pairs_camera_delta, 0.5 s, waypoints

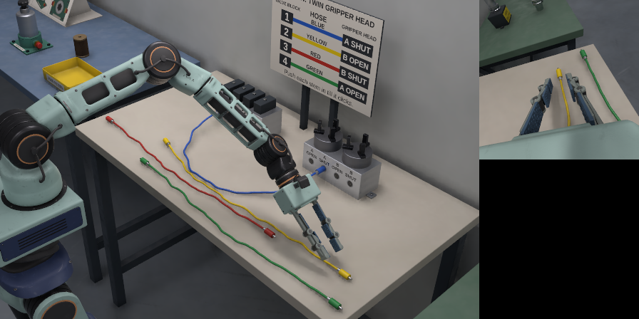R 219 216 1613, 50 85 -13, -76 36 -54, 36. Base. Camera 1156, 0 -82 -57

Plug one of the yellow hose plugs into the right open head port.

position x=+29 y=+49 z=-7 rotation rx=+0.0 ry=-0.1 rz=+0.0 grip=-8 | base forward=+0 left=+0 turn_left=+0.0
